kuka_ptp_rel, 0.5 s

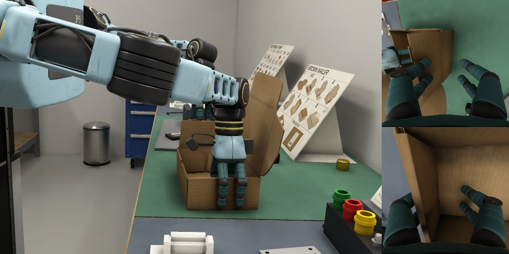R joints 79 14 -97 83 -104 85 148, 474 -33 22, 3 -12 -99, -21 97 -13, 57, tips 19 -37 131, 19 37 131, -19 37 131, -19 -37 131. L joints 43 75 -49 124 -85 67 144, 407 200 115, 11 -47 -87, -19 85 -49, 51, tips 18 34 131, 19 -33 131, -19 -33 131, -19 34 131. Torso joints 734. Base. Camera 458 -860 357, -8 97 -22, 99 9 4

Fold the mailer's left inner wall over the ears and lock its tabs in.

R: PTP_REL {A1 -0.02, A2 0.05, A3 0.01, A4 -0.05, A5 0.02, A6 -0.04, A7 -0.11}
R: GRIP(61.0)
L: PTP_REL {A1 4.62, A2 -11.88, A3 -4.23, A4 -1.63, A5 -11.16, A6 9.14, A7 10.27}
L: GRIP(51.6)
L: SET_middle({middle_x 0.0, middle_y -0.3, middle_z -1.0})
